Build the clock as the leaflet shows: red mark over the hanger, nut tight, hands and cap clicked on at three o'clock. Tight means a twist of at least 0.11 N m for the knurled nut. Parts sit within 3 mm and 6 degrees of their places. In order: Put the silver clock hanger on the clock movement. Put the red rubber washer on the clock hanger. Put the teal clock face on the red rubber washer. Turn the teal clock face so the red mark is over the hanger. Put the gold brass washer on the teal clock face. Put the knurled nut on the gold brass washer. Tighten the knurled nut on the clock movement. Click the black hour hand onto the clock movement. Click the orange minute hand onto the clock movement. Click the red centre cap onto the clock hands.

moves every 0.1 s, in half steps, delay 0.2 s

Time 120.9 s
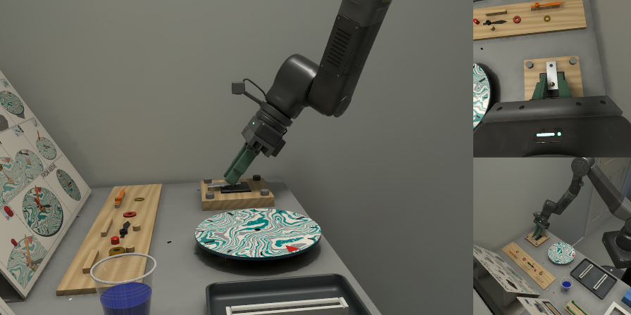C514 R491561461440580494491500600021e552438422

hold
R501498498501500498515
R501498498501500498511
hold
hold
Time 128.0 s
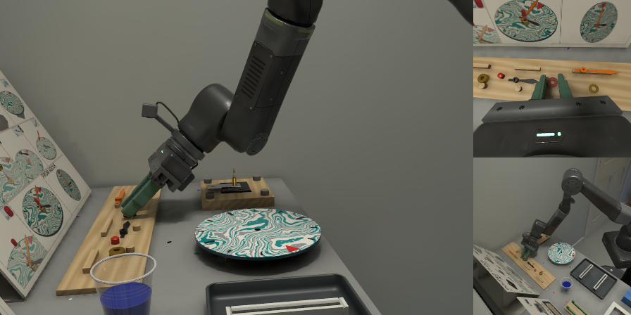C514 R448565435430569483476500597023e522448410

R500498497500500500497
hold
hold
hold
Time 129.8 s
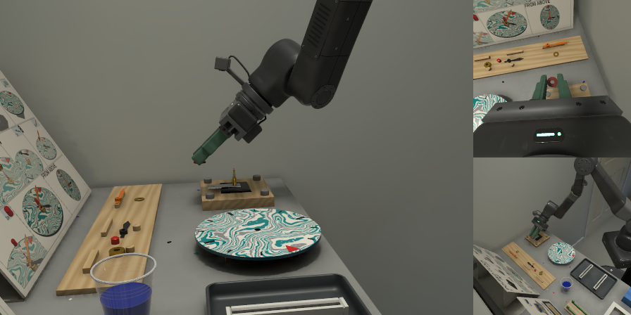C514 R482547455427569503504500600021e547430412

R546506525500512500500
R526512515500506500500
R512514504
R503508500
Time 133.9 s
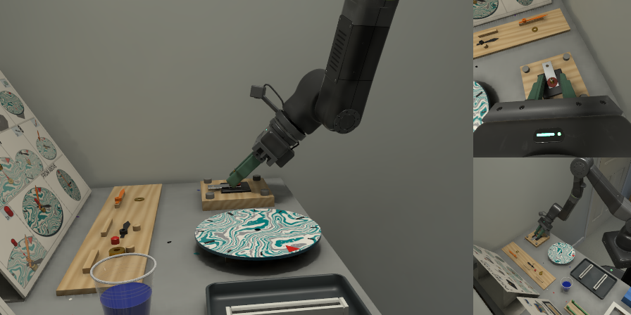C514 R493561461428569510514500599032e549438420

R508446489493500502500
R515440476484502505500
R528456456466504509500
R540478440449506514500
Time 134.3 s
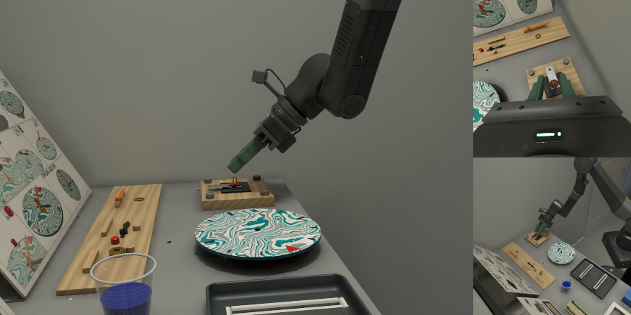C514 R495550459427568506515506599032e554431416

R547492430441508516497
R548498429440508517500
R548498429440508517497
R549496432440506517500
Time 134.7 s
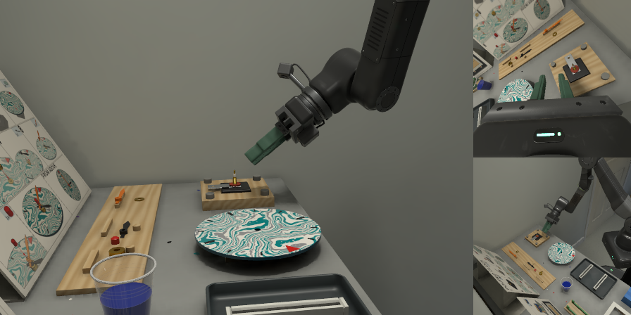C514 R503548447421560487517542589026e561430418

R549496432438506519497
R550496433437508518500
R549494434440508517497
R547494438444506515500
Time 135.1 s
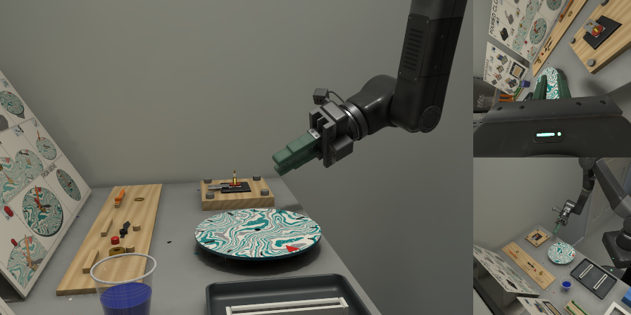C514 R515547431412535468513583555020e574439428

R541496446449506514497
R536496452455506514500
R530496460463504510500
R524496471471502508500
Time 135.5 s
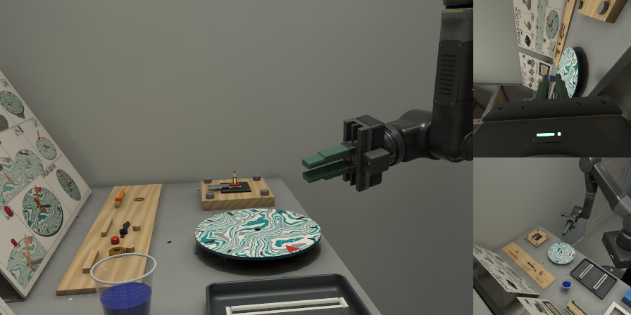C514 R523546420408514464506597522014e582447434

R516498479481502506500
R510498487488502503500
R504498491
hold
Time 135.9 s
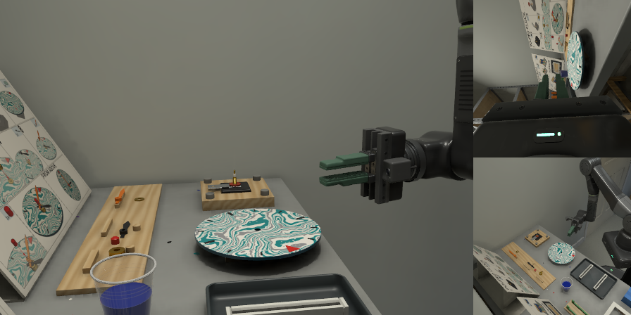C514 R528545414406501465501600502014e589454438

hold
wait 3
R498500499
hold
R500500497
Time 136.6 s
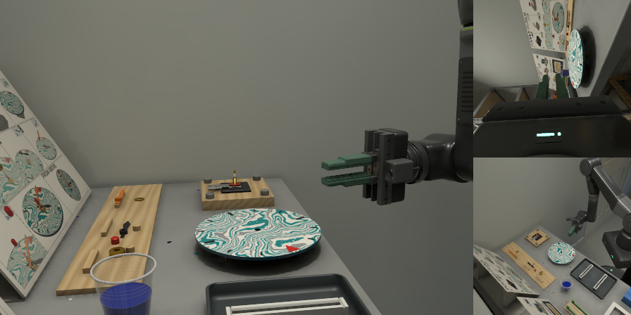C514 R528545414406500465500600501014e589455439

hold
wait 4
R500516497
R498536499
R498556499
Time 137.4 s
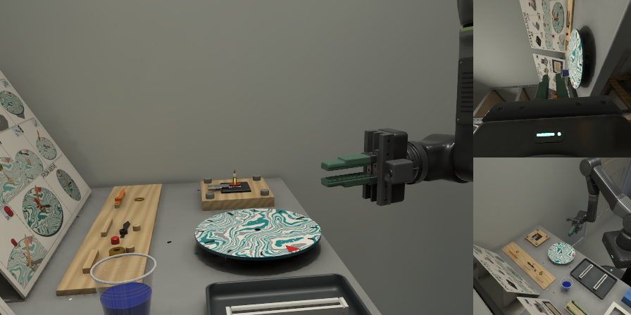C514 R528546414406500465500600501014e589455439

R497568498
R488560493
R477542490
R471522488
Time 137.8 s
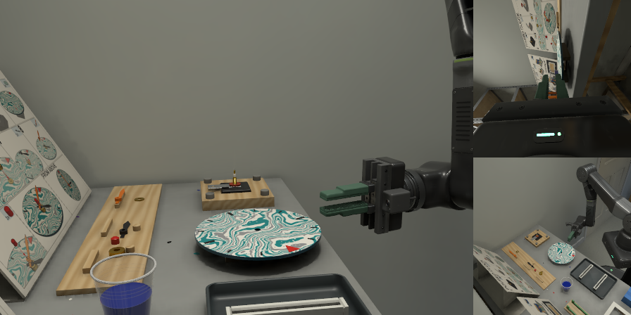C514 R527560413406500465500600500014e588471444

R471506486
R472500487
R478500489500500500500
R488500493
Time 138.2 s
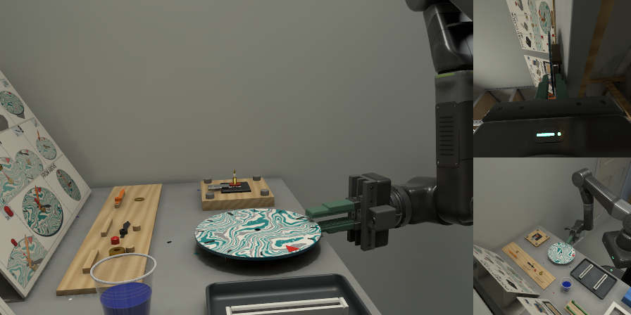C514 R521563411406500465500600501014e581474445

R497498498
hold
R501498498500500500486
hold
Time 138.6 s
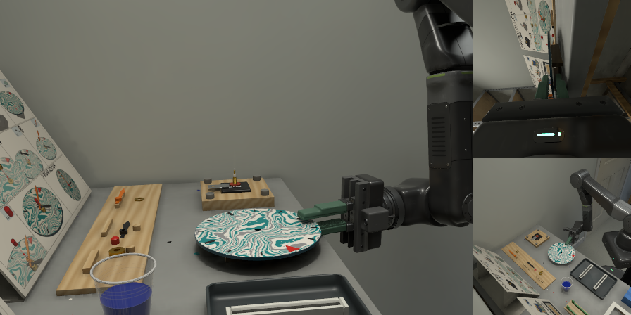C514 R519563410406500465500600500014e577474445

hold
hold
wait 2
R500484497
R498466499
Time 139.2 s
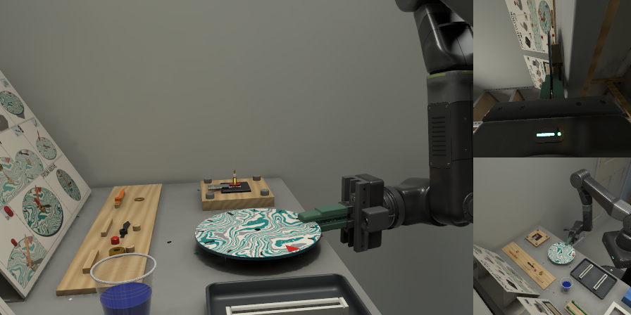C514 R519563410406500465500600500003e577474445

R498446506500502500500
R498436519500504500500
R493452550499510502500
R488476579499518502500
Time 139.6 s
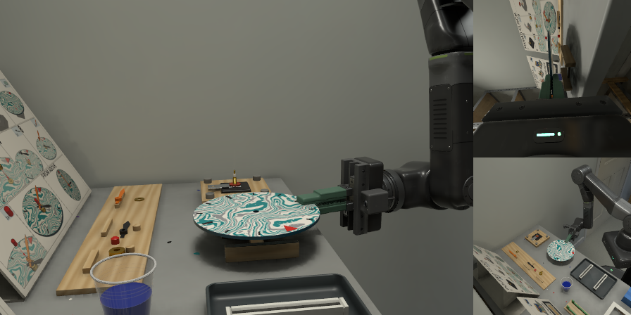C514 R519553413406501466501600501003e577462441

R486492592500522503500
R486496592502522501500
R485498594500522500500
R486500595499522502500
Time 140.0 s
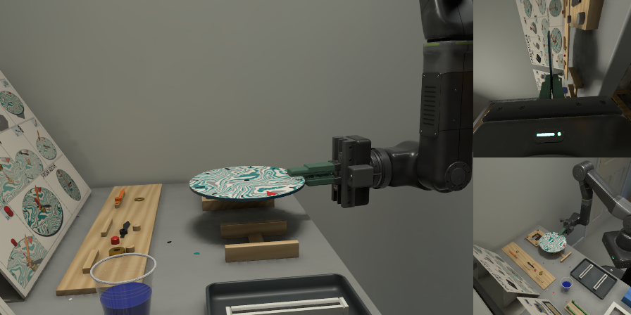C514 R516550429402500478500600500003e576459440

R487500590499522502500
R489500584500520500500
R492500571500516500500
R494504555500514500500
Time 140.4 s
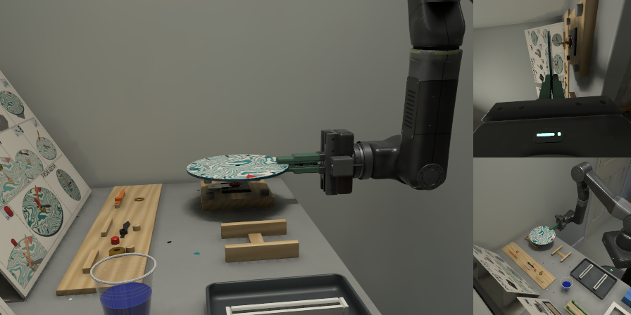C514 R513550452400500495500600500003e572461440

R496510532
R496514512500504500500
R499508502
hold
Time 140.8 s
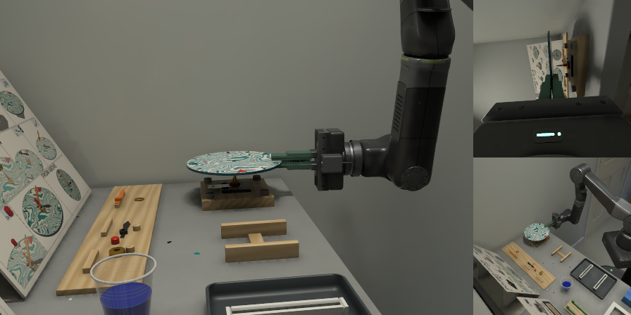C514 R512552461400500502500600500003e571463441

hold
R501498498502500501500
hold
hold
hold
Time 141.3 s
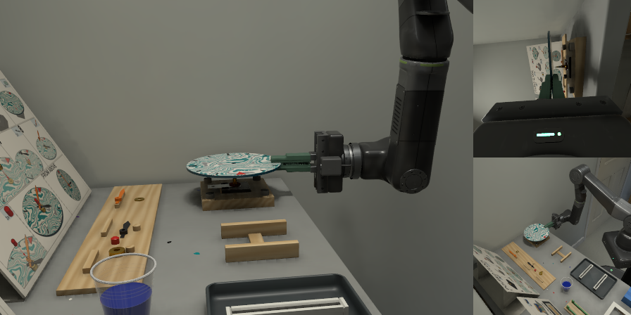C514 R512552461400500502500600500003e571464441

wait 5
R502500497
R502504497
R501508498
R500508497
R500508497
R500508497
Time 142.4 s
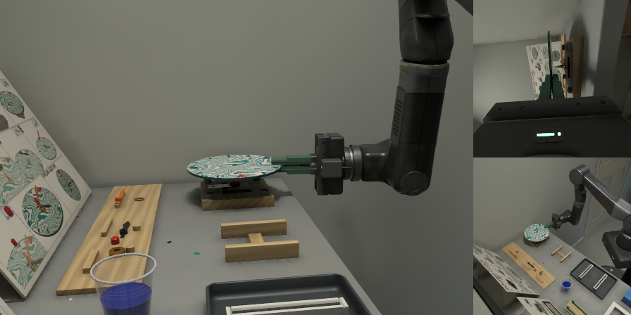C514 R512554461400500502500600500003e571466442

R501510498
R501510498
R500510497
R500508497
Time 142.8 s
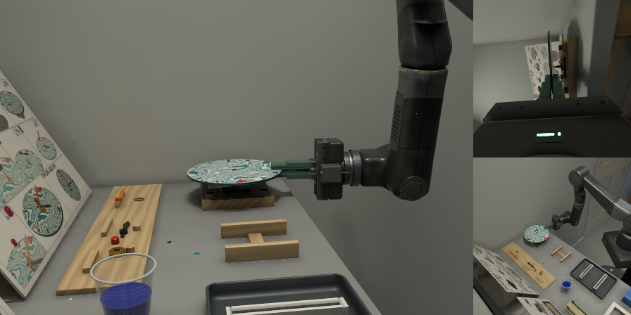C514 R512556461400500502500600500003e571467442

R501508498
R501508498
R500510497
R501510496
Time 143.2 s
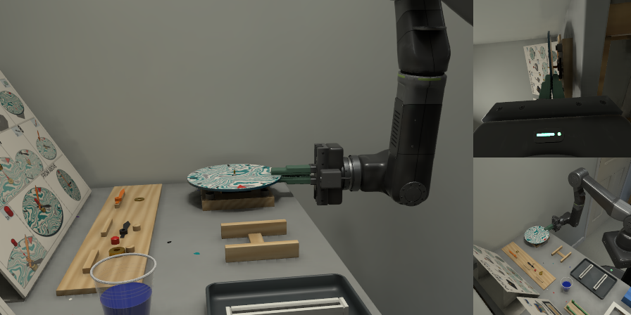C514 R512559461400500502500600500003e570470443

R502508497
R501504498
hold
hold
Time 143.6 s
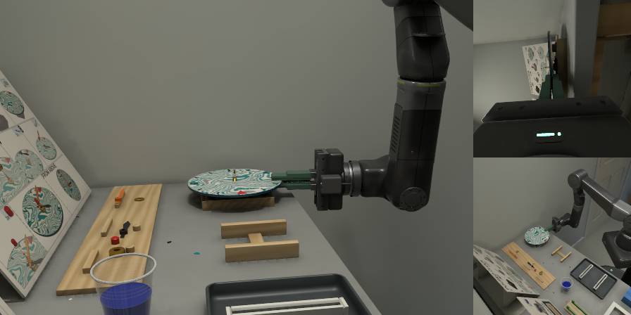C514 R512561461400500502500600500003e570472444

R500498497500500500514
R501498498500500500511
hold
hold
R500498497
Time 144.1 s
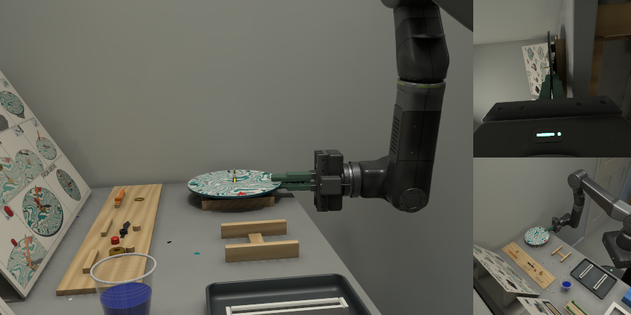C514 R512561461400500502500600500013e570472444

hold
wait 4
R514498491
R529496482
R538494476
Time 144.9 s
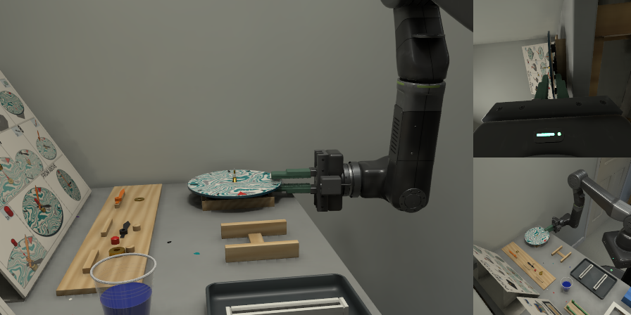C514 R513561460400500502500600500014e571472444

R538486476
R526456482
R512424491500502500540
R497410498501508488540
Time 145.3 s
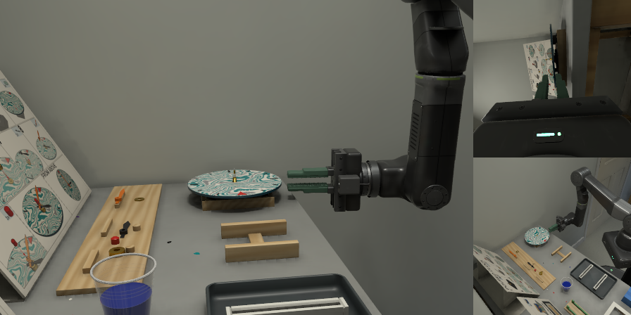C514 R520557456400500503500600500014e578467443

R488418503499514474540
R477454508495522456540
R469492512492532441540
R468510513491538436540
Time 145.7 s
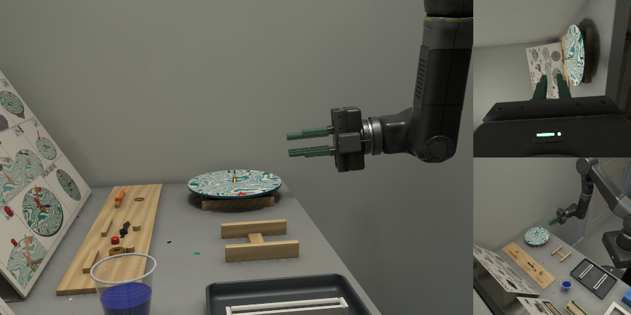C514 R518541457403520513519598497042e574442430

R468512513488540436540
R468510513486544439537
R470506510484548445500
R476504505484540461500
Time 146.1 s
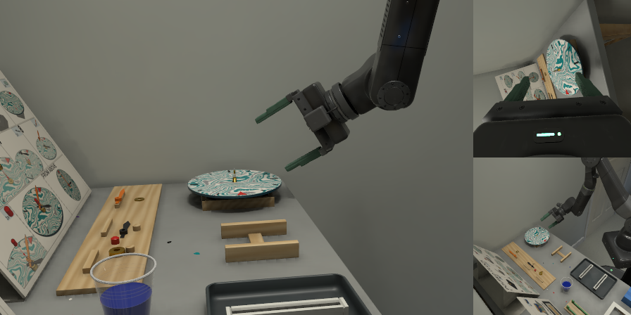C514 R512543460425558532555581480104e560426414

R483502502488530476500
R488500506490526483500
R489498504490524483500
R489500502489524484500
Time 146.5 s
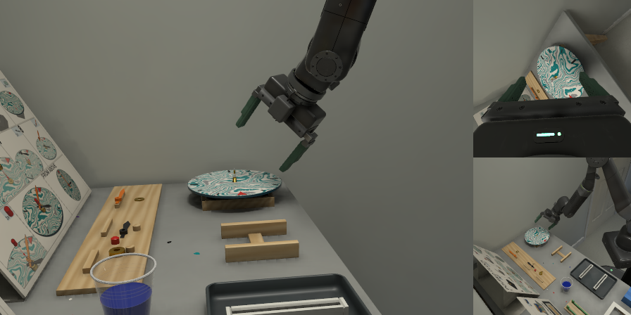C514 R507544462456579542564561453110e546417396

R486500499487524488500
R486500499486526489500
R489498502486526489500
R490498500486526489500
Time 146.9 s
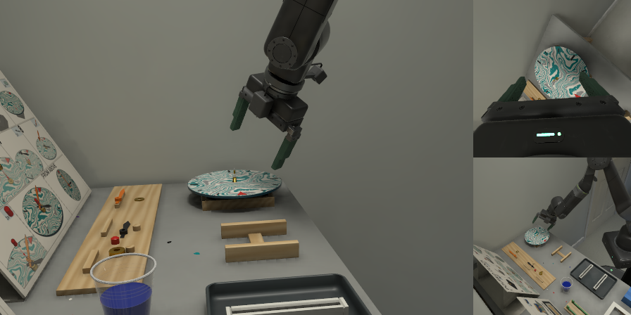C514 R504545462472587540559549436110e541417392

R488500499484528491500
R481500498473540490500
R472502497460552490500
R469512492453554490500
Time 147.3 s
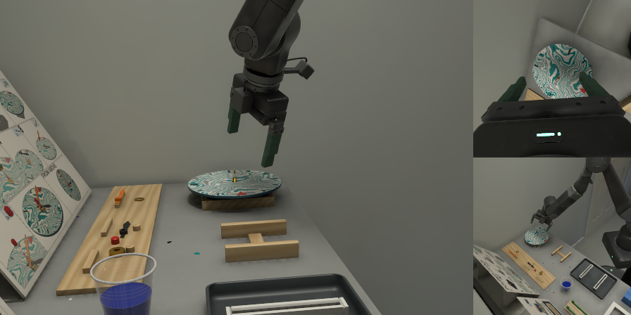C514 R501545462485593534548537420110e538419391

R473524490453546492500
R485544494469528494500
R495560496485510496500
R500556497
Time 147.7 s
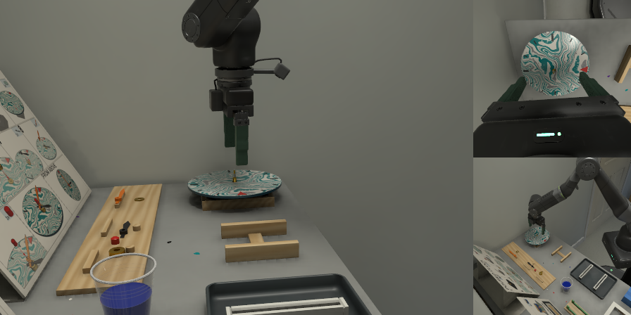C514 R495551461500600503515503401110e529430400

R501540498
R501526498499500502500
R501516498
hold
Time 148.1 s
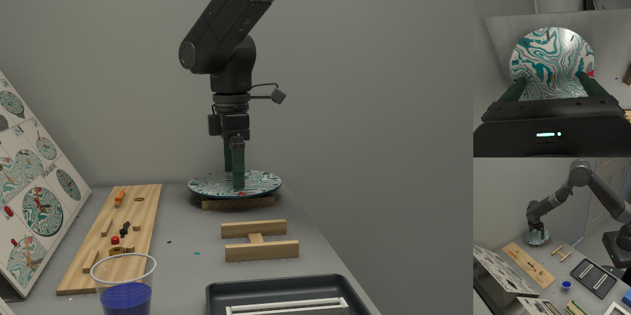C514 R494560461500600500514500401110e526436403

R501506498
hold
hold
R501506498500516500500
R501506498500536500500
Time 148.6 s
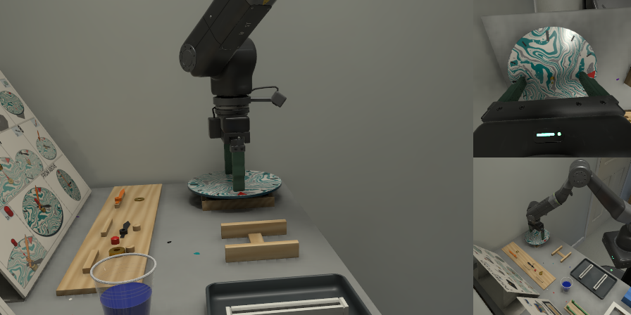C514 R494561461500600500514500401110e526437404

R501506498500552500500
R502506497500564500500
R502506497500570500500
R502506497500572500500
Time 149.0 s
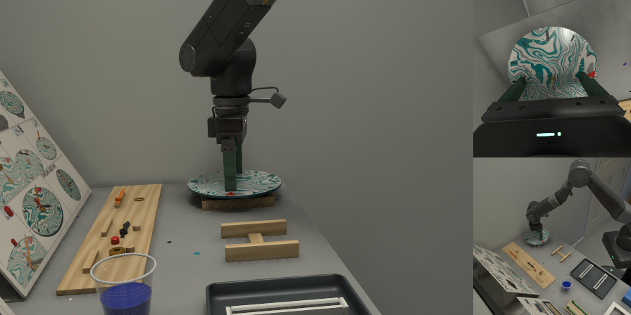C514 R494561461500600500477500403110e526437404

R502506497500572500500
R502506497500570500500
R502506497500570500500
R501506498500570500500
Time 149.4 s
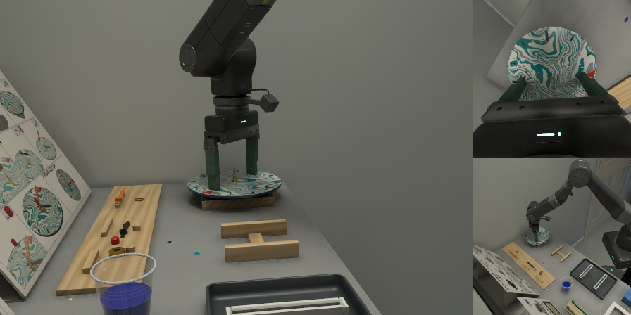C514 R494561461500600500430500428110e526437404

R501506498500570500500
R501506498500570500500
R501506498500558500500
R503506500500542500500
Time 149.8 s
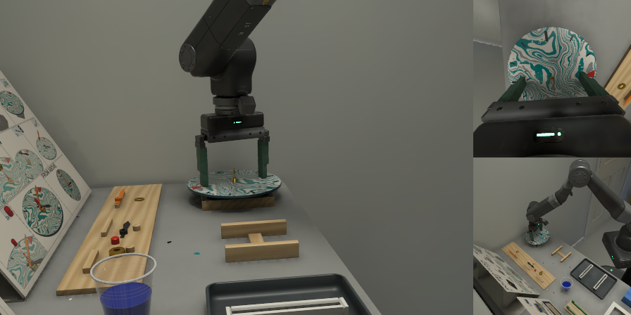C514 R494561461500600500403500474110e526437404

R503506500500522500500
R503506500500508500500
hold
hold
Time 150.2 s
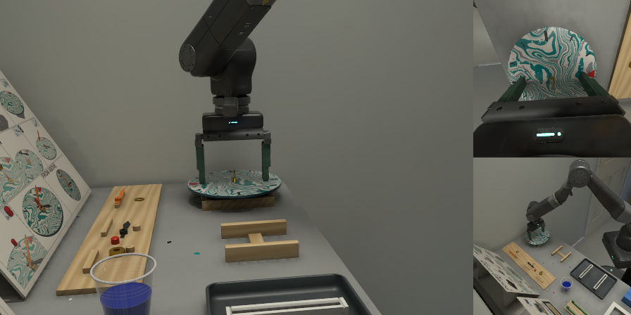C514 R494561461500600500400500493110e526437404

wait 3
R502488497
R501468498500502503460
R490446497502512514460
R478440496502524527460
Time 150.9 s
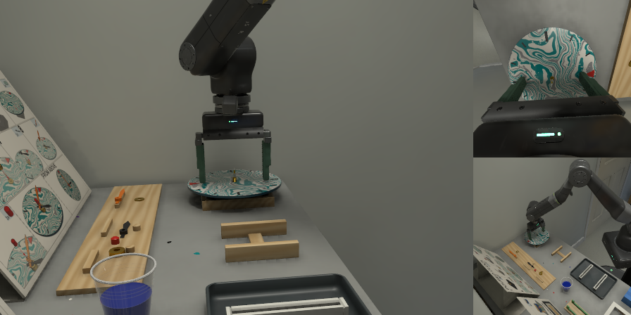C514 R494560461500600500400500494110e526436404

R468458493498538536500
R458480493494548541500
R453492492493554542460
R454494495490558543460
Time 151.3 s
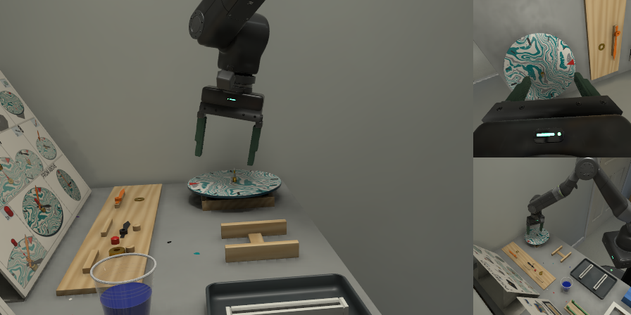C514 R489550460479598502404479517078e532428400

R456494495487558540460
R456494495488558539460
R456494495488560536500
R458494496486560535474
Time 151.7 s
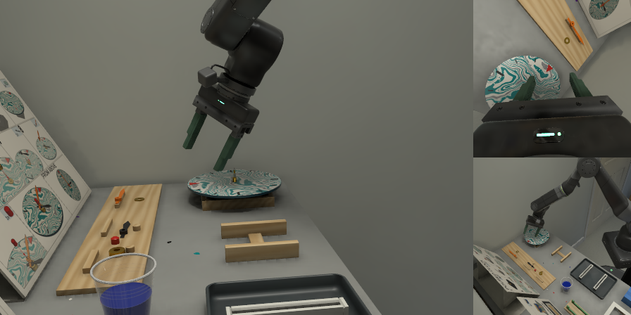C514 R478549460452587511431455557064e535426400

R458494496485560534500
R460494497484560531500
R461496496483560530500
R461496496483562530500
